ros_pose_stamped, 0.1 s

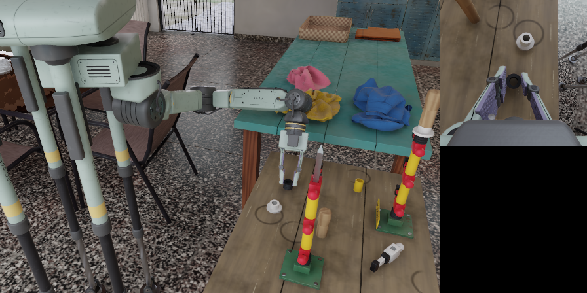R 656 -2 39, -14 -55 -82, -97 25 -1, 27. Base. Camera 463 -884 697, -2 85 -52, 100 1 -2
pose: {position: {x: 0.6557, y: -0.0022, z: 0.0389}, orientation: {x: 0.582, y: -0.756, z: 0.186, w: 0.236}}
gripper: {position: 0.0275}
base: {forward: 0.0000, left: 0.0000, turn_left: 0.000}

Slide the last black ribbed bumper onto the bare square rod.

pose: {position: {x: 0.6554, y: -0.0121, z: 0.0674}, orientation: {x: 0.581, y: -0.756, z: 0.186, w: 0.235}}
gripper: {position: 0.0000}
base: {forward: -0.0002, left: 0.0000, turn_left: 0.000}
